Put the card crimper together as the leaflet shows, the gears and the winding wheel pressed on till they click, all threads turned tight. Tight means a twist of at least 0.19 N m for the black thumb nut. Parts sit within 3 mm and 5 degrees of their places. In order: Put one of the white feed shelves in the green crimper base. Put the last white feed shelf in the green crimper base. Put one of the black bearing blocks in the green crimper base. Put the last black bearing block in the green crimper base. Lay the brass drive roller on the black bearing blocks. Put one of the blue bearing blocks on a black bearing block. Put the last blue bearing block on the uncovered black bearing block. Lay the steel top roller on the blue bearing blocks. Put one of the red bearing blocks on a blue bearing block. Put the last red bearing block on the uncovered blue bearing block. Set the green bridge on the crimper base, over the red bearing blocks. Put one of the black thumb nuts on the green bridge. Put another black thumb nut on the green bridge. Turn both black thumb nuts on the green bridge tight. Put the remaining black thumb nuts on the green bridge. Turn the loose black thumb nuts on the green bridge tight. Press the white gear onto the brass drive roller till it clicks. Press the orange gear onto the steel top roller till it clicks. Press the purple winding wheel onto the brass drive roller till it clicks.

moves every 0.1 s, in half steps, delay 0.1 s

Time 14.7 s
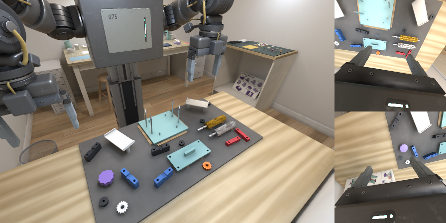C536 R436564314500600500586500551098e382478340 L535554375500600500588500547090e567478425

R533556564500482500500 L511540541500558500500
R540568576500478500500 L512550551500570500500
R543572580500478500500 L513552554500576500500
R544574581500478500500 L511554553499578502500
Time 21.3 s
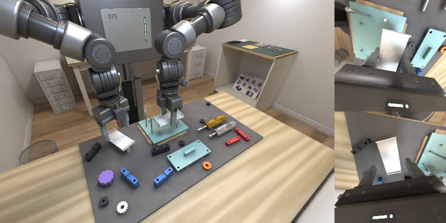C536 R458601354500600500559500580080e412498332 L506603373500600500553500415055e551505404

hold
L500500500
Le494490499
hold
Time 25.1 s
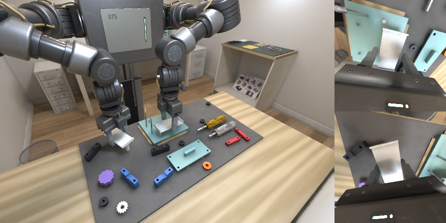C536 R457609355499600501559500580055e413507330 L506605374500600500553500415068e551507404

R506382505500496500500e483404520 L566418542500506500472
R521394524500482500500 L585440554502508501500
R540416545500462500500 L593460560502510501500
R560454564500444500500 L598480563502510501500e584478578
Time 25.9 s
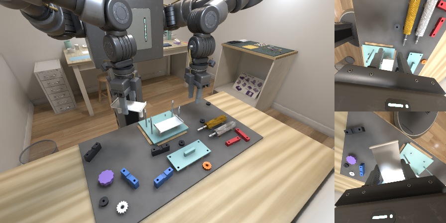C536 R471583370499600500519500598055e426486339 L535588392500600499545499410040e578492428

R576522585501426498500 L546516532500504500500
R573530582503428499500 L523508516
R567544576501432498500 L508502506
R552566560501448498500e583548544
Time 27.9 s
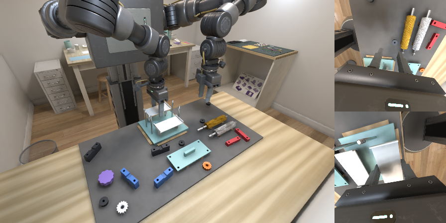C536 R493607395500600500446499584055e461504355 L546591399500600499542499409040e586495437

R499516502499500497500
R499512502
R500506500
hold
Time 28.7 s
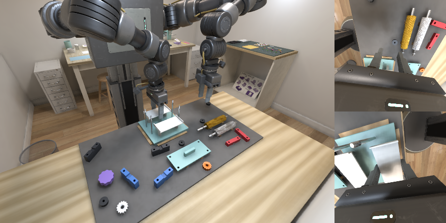C536 R493611395500600500446500584063e462507355 L546591399500600499542499409040e586495437

hold
R500490500 L494500495
R500476500 L485504486
R498450499 L468508466
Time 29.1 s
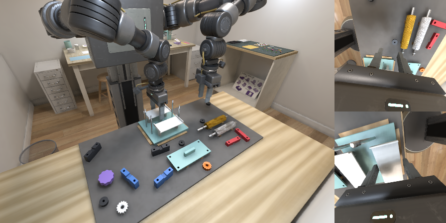C536 R493609395500600500446500584068e461506355 L545591398500600499542499409040e585495436

R494424495500498500500e479432498 L447512444
R480410483502494501500e461420489 L431516427
R456416462502486501500e436424472 L422518420
R433438446500478500472e417444456 L421518417
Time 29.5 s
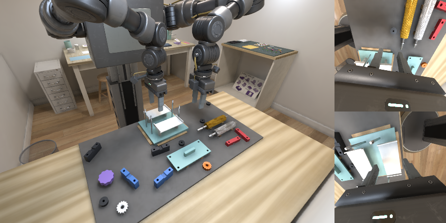C536 R490594392500600500443500582068e455493353 L534594386500600500542500409040e575497423

R418464432500472500500e404464447 L419520416
R412484426500470500500e397482443 L420518415
R409494423502470501500e390488447 L420516415
R409500423500470500500 L420514415
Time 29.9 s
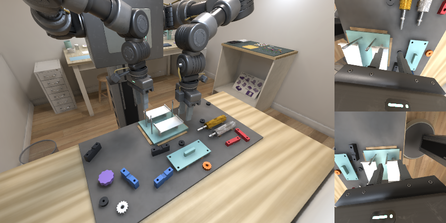C536 R476590381501600500431500572040e441488345 L521597373500600500542500409040e563500412

R409506423500470500500 L419514416
R410516425499470502500 L420514419
R412526426499470502500 L425514422
R414536427499470502500 L438516433
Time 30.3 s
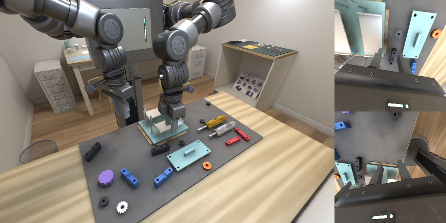C536 R459591366500600500418500557040e419489336 L506600357500600500542500409040e545505401

R415540428500472500500e393536477 L456516451
R416540431500472500500e397534486 L474512471
R420540433500472500500e391544490 L490508488
R431536442497476501500e401552492
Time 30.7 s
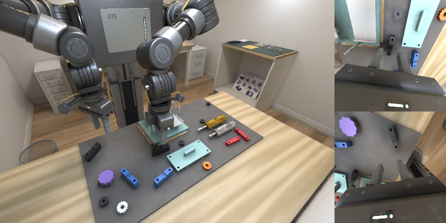C536 R441600351500600501408500539040e394498331 L498603348500600500542500409040e529510396

R448526456497482501500
R471514474 L500498500
R488506489500496500500
R498502499
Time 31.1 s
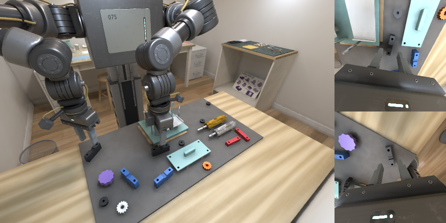C536 R434603345500600500405500531040e383503331 L498603348500600499542500409040e530510396

hold
hold
hold
hold
L500516500
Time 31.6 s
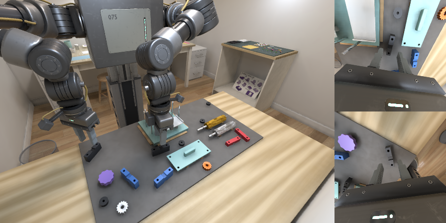C536 R434603345500600500405500531040e383503331 L498603348500600499542500409040e530510396

L500532500503500499500
L500554500e486532493
L500562500
L499556502
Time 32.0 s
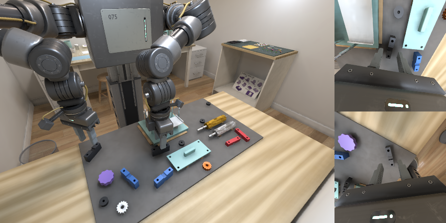C536 R434603345500600500405500531040e384503331 L498611348500600501542501409040e527515395

L499540502
L500520500
L500512500500500500460
hold
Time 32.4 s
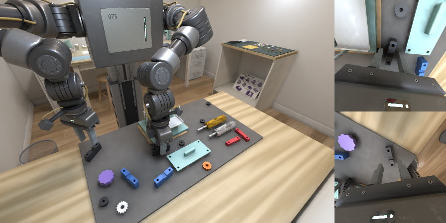C536 R434603345500600500405500531040e384503331 L498617348500600501542501409037e526519395

hold
hold
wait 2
L502496501
L502482501
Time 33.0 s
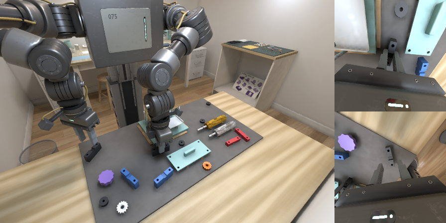C536 R434603345500600500405500531040e384503331 L498617348500600501542501409015e526519395

L501462503500502500500
L504432513500514500500
L508410529500528500500
L517404551500548500500e553404524
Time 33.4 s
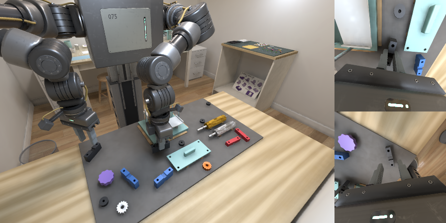C536 R434603345500600500405500531040e384503331 L498611349500600501540501408015e528515395

L521418569500564500500
L525436580502574501500
L526450582502576501500
L526460582502578501500
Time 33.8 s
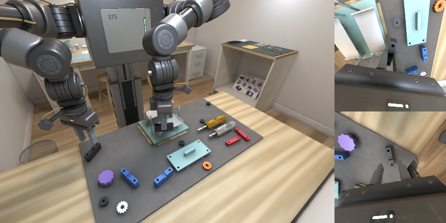C536 R434603345500600500405500531040e383503331 L501595360501600500504500400015e539498401

L525466584502578501500
L523472583502578501500
L524476582502578501500e541454539
L525480580502576501500
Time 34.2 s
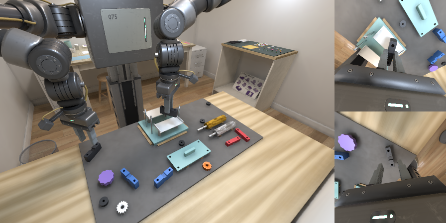C536 R434603345500600500405500531040e383503331 L506588375500600500455500411015e549488408

L525484575502572501500
L518488561500556500500
L513492540500538500500
L505496521
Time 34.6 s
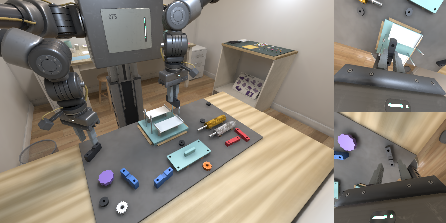C536 R434603345500600500405500531040e383503331 L511585390500600500418500442015e556481415

L501498507503508499500
hold
L498500499500500500500
L500500500
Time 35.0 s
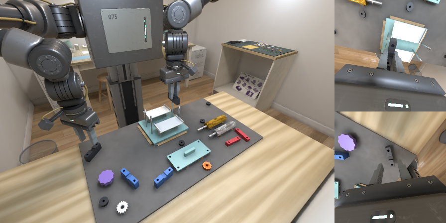C536 R434603345500600500405500531040e383503331 L511585392500600501415501447015e556481415

hold
hold
L506506505501500503500
L513510509500500504500
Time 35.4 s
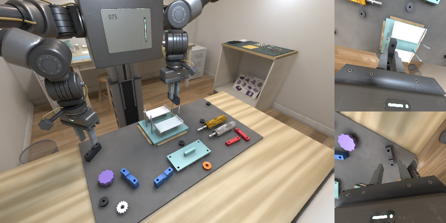C536 R434603345500600500405500531040e384503331 L511585392500600500415500447015e557481416

L519512512502500505500
L519512512
L513510509501500503500
L504510504
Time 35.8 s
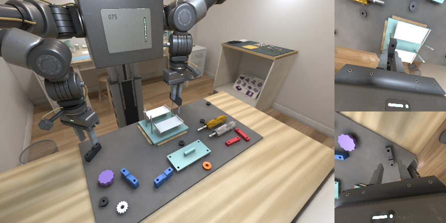C536 R434603345500600500405500531040e383503331 L514587393497600501415498447015e561483417

L500510500
L498514499
L500514500
L502516501
